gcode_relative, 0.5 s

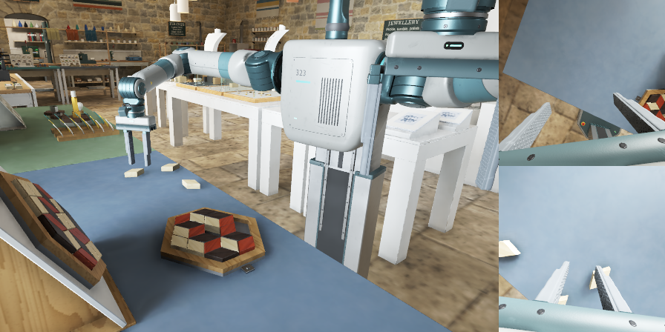R 367 -561 72, 0 1 -100, 45 -89 -1, 53. L 506 379 316, 0 0 -100, 40 -92 0, 128. Base. Camera 956 475 458, -71 -62 -33, -66 75 2

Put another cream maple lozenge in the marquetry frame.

T1 G91 G1 X-6.6 Y-44.6 Z-20.3 A0.1 B-0.1 C-3.0 S52.6
T2 G91 G1 X0.0 Y-0.4 Z0.1
